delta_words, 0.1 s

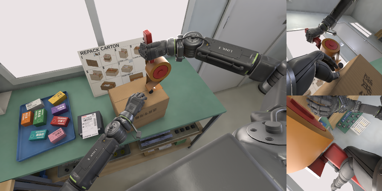R -16 337 489, -72 13 68, -67 13 -73, 9, tips -9 2 102, 14 24 72, 5 24 68, -7 19 65, -16 26 67. L 2 543 372, 38 61 69, -29 79 -54, 9, tips 13 -31 104, 18 -53 106, 4 -53 105, -10 -53 102, -23 -55 92. Base. Head -26 53. Camera 1572, 0 80 60, 100 0 0

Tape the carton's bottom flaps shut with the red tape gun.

R down 1 tipright 1 close 3t499503500i499499499m500499497r500498492l503499495 L down 6 away 1 tipaway 0 open 32t501533502i500499500m500499500r500499500l500500499 B500500500
